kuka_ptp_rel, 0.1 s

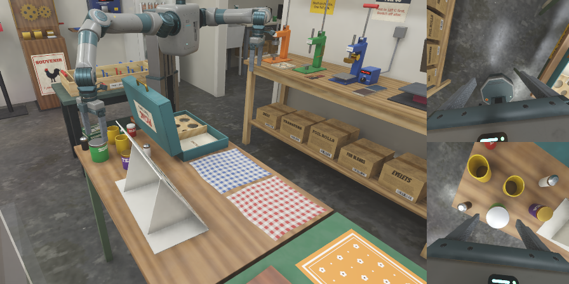R joints 52 105 -97 62 -57 58 -134, 160 -919 922, 0 0 -100, 99 -16 0, 106. L joints 95 4 -88 83 -86 93 -101, 595 -89 1093, 0 0 -100, 0 -100 0, 128. Torso joints 782. Base. Camera 1106 -1729 1526, -37 79 -48, 90 43 2

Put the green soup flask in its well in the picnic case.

R: PTP_REL {A1 0.11, A2 -1.00, A3 -1.83, A4 -0.85, A5 1.52, A6 -1.22, A7 -0.88}
L: PTP_REL {A1 0.00, A2 0.03, A3 0.01, A4 0.06, A5 0.00, A6 -0.01, A7 0.02}
